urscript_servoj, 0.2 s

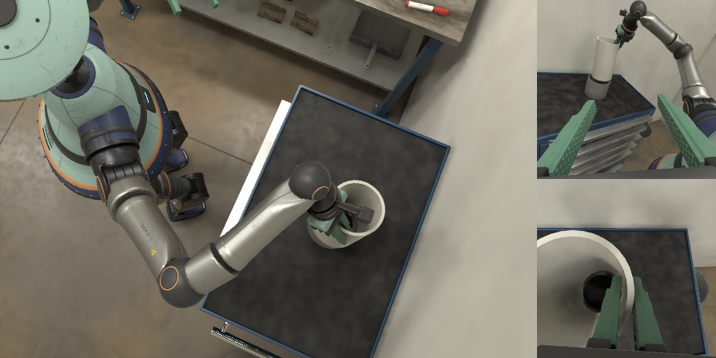R joints -24 121 43 88 -93 98 66, 449 -507 1242, 24 -46 -86, -80 -59 9, 12. L joints 54 33 -8 126 -72 74 21, 333 53 1307, 8 -98 -16, -89 -14 43, 80. Torso joints 388. Camera 281 -492 2145, 7 17 -98, 93 -36 1
servoj([-0.4232, 2.1111, 0.7544, 1.5409, -1.6171, 1.7161, 1.1433]) # right
rq_move(217) # right
servoj([0.9467, 0.5728, -0.1437, 2.2021, -1.2549, 1.2888, 0.3632]) # left
rq_move(0) # left
set_torso([0.388])

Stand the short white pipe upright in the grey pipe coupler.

servoj([-0.4349, 2.0942, 0.7464, 1.5665, -1.6166, 1.6905, 1.1712]) # right
rq_move(255) # right
servoj([0.9454, 0.5734, -0.1422, 2.2036, -1.2540, 1.2887, 0.3633]) # left
